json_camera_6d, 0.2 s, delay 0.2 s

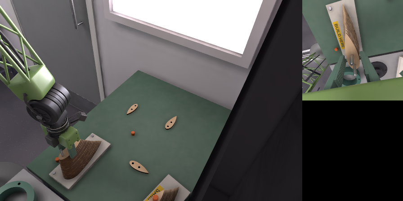R -287 179 800, -4 71 70, 86 39 -34, 40. Camera 827, 4 -71 -70
{"arm": {"position": [-0.287, 0.179, 0.800], "rotation": [0.514, -0.586, 0.626, 0.857, 0.387, -0.341], "gripper": 0.040}}

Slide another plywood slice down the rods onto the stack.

{"arm": {"position": [-0.279, 0.161, 0.798], "rotation": [0.514, -0.585, 0.627, 0.857, 0.386, -0.342], "gripper": 0.040}}
